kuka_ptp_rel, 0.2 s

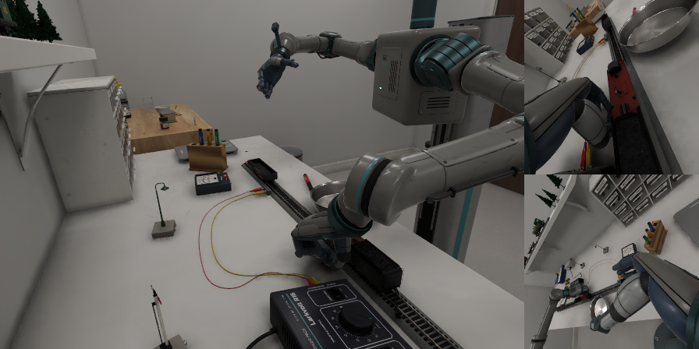R joints 115 66 72 123 123 37 -116, 455 3 282, -31 93 -20, 85 17 -50, 93, tips 15 -10 122, 21 103 119, 4 105 123, -13 105 119, -28 101 98. L joints 143 104 30 84 93 83 78, 422 499 -1, 0 0 -100, -56 83 0, 0, tips 18 -40 103, 20 -50 101, 7 -33 78, -8 -30 71, -17 -30 62. Torso joints 703. Camera 523 945 364, 0 -92 -38, -100 3 -5

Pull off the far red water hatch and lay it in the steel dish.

L: PTP_REL {A1 -0.46, A2 0.21, A3 1.51, A4 0.41, A5 -0.87, A6 1.08, A7 0.29}
L: SET_thumb({thumb_x -0.3, thumb_y -2.0, thumb_z -0.1})
L: SET_index({index_x -0.9, index_y -1.7, index_z 0.6})
L: SET_middle({middle_x 0.0, middle_y 0.6, middle_z -2.3})
L: SET_ring({ring_x 0.0, ring_y 0.3, ring_z -1.0})
